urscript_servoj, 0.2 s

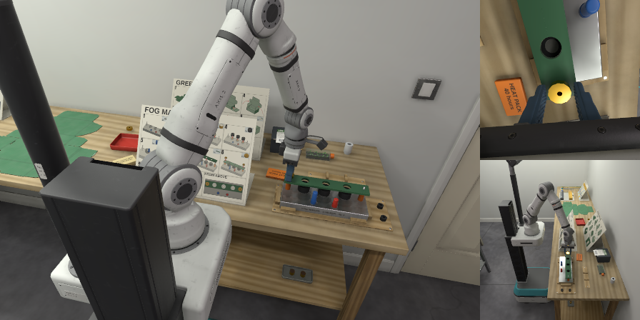R joints 37 31 121 0 28 60, 420 -268 102, 0 0 -100, -99 12 0, 37. Torso joints 588. Base. Camera -433 -248 734, 81 15 -57, 20 -98 3
servoj([0.6411, 0.5396, 2.1032, 0.0016, 0.4954, 1.0436])
rq_move(170)
set_torso([0.588])
set_base([0.000, 0.000, 0.0000])

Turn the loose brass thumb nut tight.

servoj([0.6382, 0.5424, 2.0981, -0.0093, 0.5045, 0.5590])
set_base([0.000, 0.000, 0.0001])
